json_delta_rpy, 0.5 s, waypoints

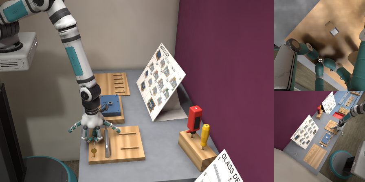R 436 -306 843, 0 0 -100, -14 -99 0, 18, tips 0 -17 132, 113 -37 129, 10 13 133, -10 14 133, -113 -36 129. Base. Camera 452 -1350 1713, 15 85 -51, 99 -16 2

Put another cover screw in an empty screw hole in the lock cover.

{"arm": {"position": {"x": 0.1, "y": 0.0, "z": 0.0}, "rotation": {"roll": -0.1, "pitch": 0.1, "yaw": 0.3}, "grip": 0.00, "thumb": {"thumb_x": 0.0, "thumb_y": 9.9, "thumb_z": 0.1}, "index": {"index_x": -0.8, "index_y": 0.6, "index_z": 0.9}, "middle": {"middle_x": -4.6, "middle_y": -5.5, "middle_z": 0.3}, "ring": {"ring_x": 5.6, "ring_y": -8.8, "ring_z": 0.3}, "little": {"little_x": -0.1, "little_y": 0.0, "little_z": -0.1}}, "base": {"forward": 0.3, "left": -0.1, "turn_left": 0.0}}
